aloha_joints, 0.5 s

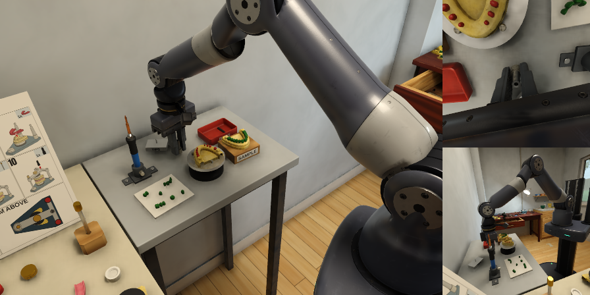R joints 13 60 61 0 59 0, 621 -130 33, 0 0 -100, 23 97 0, 15. Torso joints 543. Base. Camera 127 452 599, 42 -68 -60, -87 -49 -5
[0.228, 1.050, 1.058, 0.000, 1.032, 0.002, 0.14, 0.543, 0.000, 0.000, 0.000]

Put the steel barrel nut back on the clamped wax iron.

[0.196, 0.955, 1.008, 0.000, 1.177, -0.353, 0.07, 0.543, 0.000, 0.000, 0.000]
